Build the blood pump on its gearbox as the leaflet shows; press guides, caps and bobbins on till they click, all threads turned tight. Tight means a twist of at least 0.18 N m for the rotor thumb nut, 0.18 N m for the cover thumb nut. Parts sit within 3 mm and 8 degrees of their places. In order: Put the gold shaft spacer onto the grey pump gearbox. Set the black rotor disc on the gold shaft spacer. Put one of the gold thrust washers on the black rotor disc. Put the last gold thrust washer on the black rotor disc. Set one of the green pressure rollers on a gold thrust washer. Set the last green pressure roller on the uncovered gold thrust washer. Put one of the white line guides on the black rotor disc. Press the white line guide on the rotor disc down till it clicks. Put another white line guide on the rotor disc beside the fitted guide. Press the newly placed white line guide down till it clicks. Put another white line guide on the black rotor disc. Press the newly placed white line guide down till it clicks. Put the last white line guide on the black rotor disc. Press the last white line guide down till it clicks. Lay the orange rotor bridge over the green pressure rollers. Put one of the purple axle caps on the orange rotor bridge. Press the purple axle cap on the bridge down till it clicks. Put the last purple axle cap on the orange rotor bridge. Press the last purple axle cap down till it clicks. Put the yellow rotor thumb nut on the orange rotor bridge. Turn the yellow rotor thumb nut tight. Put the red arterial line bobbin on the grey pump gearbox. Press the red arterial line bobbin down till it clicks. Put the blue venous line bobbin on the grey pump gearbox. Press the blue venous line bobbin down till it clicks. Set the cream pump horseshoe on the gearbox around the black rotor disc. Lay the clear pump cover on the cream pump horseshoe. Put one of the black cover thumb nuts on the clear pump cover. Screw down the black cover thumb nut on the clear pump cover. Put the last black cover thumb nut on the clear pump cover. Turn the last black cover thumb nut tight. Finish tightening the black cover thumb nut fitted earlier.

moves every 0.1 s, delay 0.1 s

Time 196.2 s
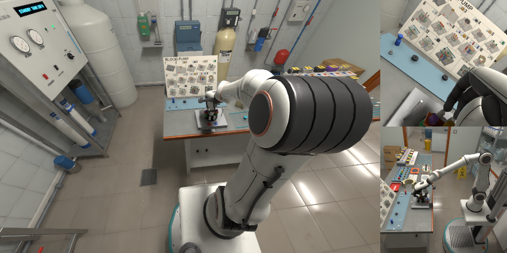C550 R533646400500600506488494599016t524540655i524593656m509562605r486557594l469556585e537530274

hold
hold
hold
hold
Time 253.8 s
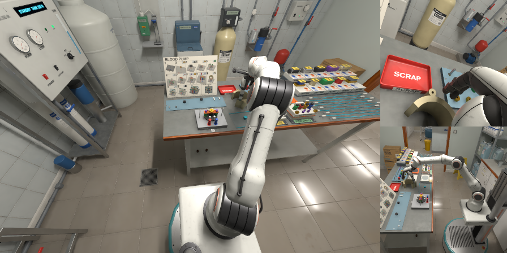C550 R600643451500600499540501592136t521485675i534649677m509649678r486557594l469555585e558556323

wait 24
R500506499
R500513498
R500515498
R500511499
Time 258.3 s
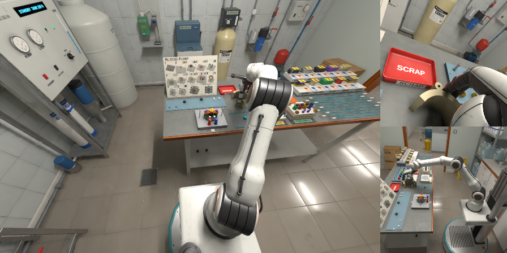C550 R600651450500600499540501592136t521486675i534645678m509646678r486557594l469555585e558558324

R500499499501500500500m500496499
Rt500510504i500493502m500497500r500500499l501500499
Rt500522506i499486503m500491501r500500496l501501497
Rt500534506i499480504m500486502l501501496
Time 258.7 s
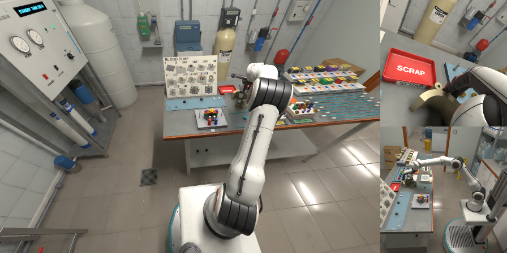C550 R600651450500600499540501592135t521488676i534645678m508644678r486557592l470555584e558557324

Rt500534505m500485501r500500496l501501496
Ri499481503m500485501r500500496l501501496
Rr500500496
Rr500501496l500501497
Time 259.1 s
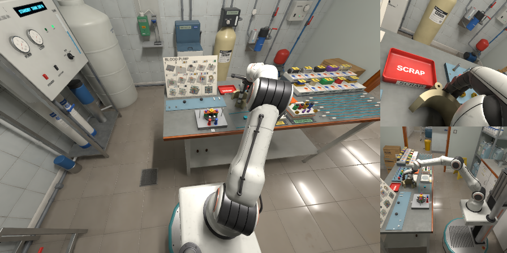C550 R600651450500600500540500592132t521490677i534643678m508643678r486557587l470557578e558557324

Rm500485500r499501496l500501497
hold
R498490498i498482503r499501496l500501497
R495478496
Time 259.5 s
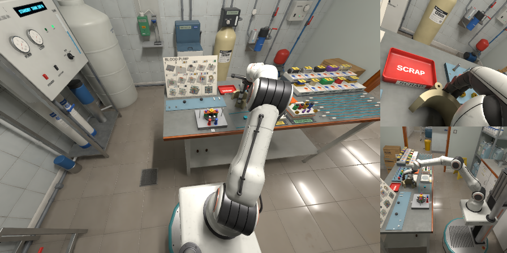C550 R600651450500600499540501592132t521490677i534643678m509643678r486558583l470558575e558557323

R491472493501496500500t501533504r500501497l500501497
R487475490500490500500
R483483486500486500500r500502498
R478485482500483500500
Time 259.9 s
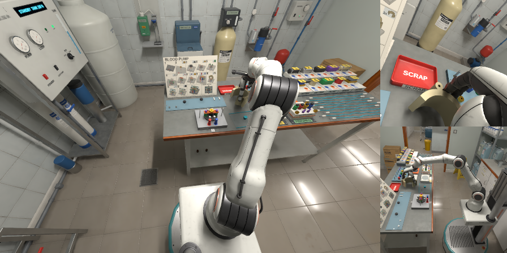C550 R594641446500600500528500596131t521490677i534643678m508643678r486559580l469559572e556551318

R476486480500482500500
R475485480500482501500
R475486480500482501500
R475486480500482501500
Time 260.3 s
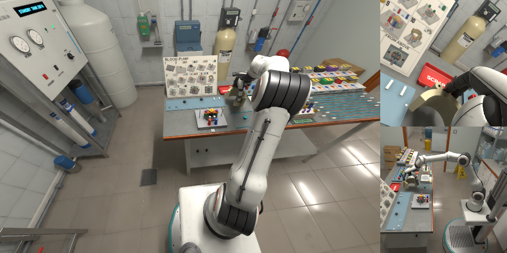C550 R584636438501600500500500600131t521490677i534643678m508643678r486560579l469559572e554545310

R475486479499482501500
R475486479499482501500
R475487480499483501500t501531504r499501500
R474487480499482501500
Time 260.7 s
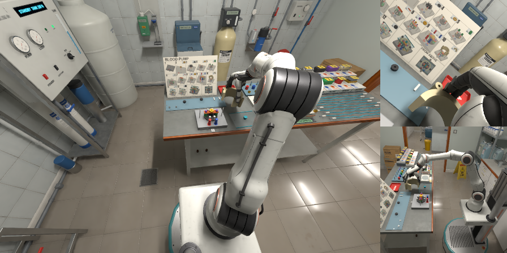C550 R573631429501600500474500596131t521490677i534643678m508643678r486560579l469559572e551541304

R475486480500482501500
R475486480500483501500
R475486479499482501500
R474486479499482501500
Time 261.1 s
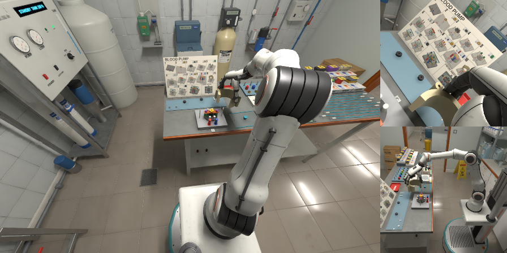C550 R562626420501600500448500586131t521490677i534643678m508642678r485561580l469559572e549538299

R475487480499483501500
R475487480499482501500
R474486480499482501500
R475486480499482501500
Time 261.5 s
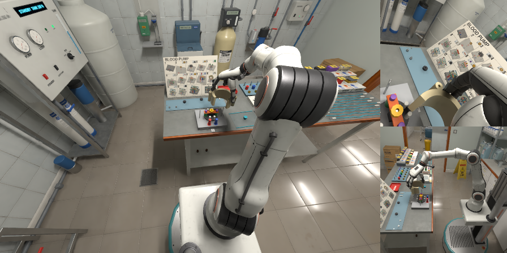C550 R551621412501600501428500569131t521490677i534643678m508642678r485561580l469559572e547536295

R475487480499482501500
R475487480499482501500
R479490482499484500500
R484495487499486500500
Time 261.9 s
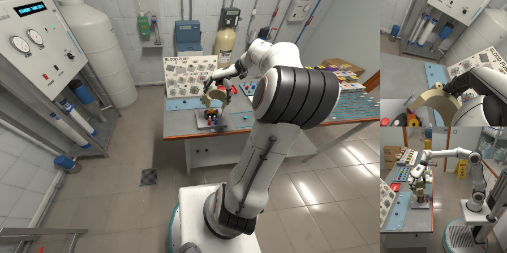C550 R541617405501600501413500550131t521490677i534643678m509643678r485561580l469559572e546535294

R489504491498491501500
R493512493
R496511495499499501500
hold
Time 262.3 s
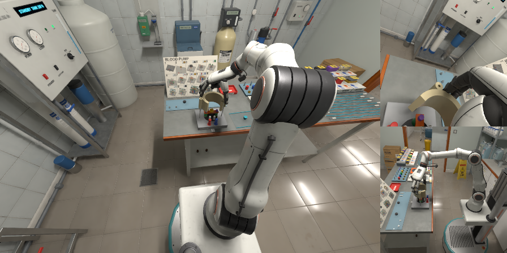C550 R537620401501600499408501540131t521490677i534643678m509642678r485561580l469559572e545535294

R500498499
hold
Rt501530504i499481503m500484501
R500498499
R500498499501500500500
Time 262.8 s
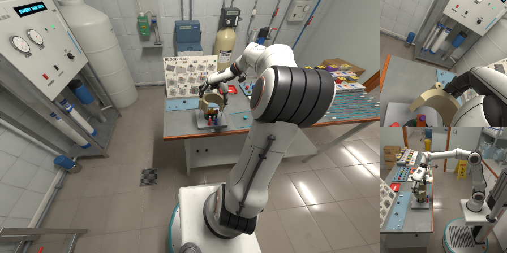C550 R537621401500600499408501540131t521490677i534643678m509642678r485561580l469559572e545535295

R500500499502500499500
R501502498503500499500
R501503498503500499500
R501502498
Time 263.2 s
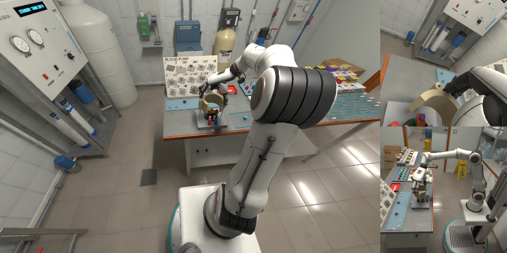C550 R537622401501600502408501540131t521489677i534642678m509642679r485561580l469559572e544535293

R500502499
R500502499
R500503499
R500502499
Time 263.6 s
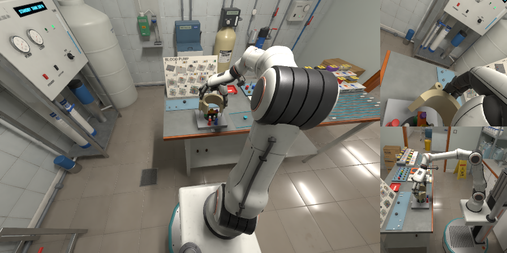C550 R537624401502600503408501540131t521489677i534642678m509642679r485561580l469559572e544535293

R500502499
R500502498
hold
hold
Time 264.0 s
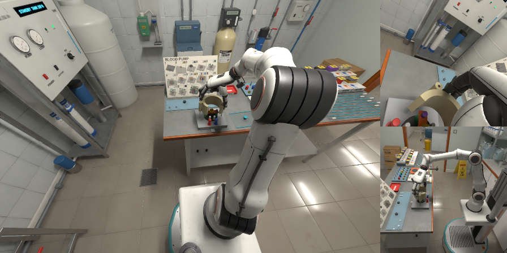C550 R537626401502600502408501540131t521489677i534642678m509642679r485561580l469559572e544535294

hold
hold
R500506499
R500515499
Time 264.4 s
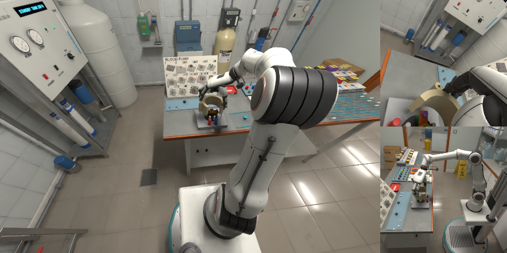C550 R537627401502600503408501540131t521489676i534642678m509642679r485561580l469559572e544535294

R500522499
R499528497
R499523498t501535505i499484503m501487500
R500518498
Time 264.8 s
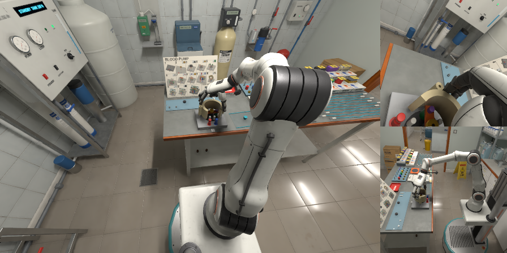C550 R537637401502600503408501540131t520489676i534641678m508641678r485561580l469559572e545536297

R500515498
R499510499
R499503499501500500500
hold
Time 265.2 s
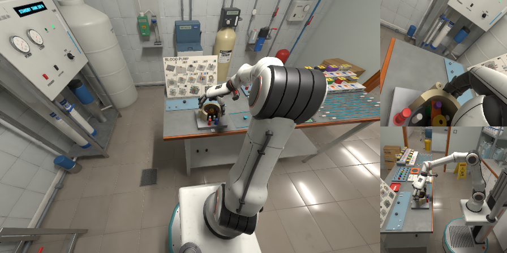C550 R537643401502600503408501540131t520490677i535642678m508642678r485561580l469559572e545537298

hold
R500498499
R500500499
R500502499
R500503499
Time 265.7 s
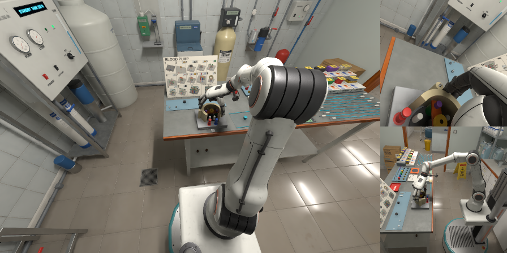C550 R537643401502600503408501540131t520490677i535643678m508642678r485561580l469559572e545537298

R500503499
R500502499
R500498499
Rt500533504i497482503m500485500
hold
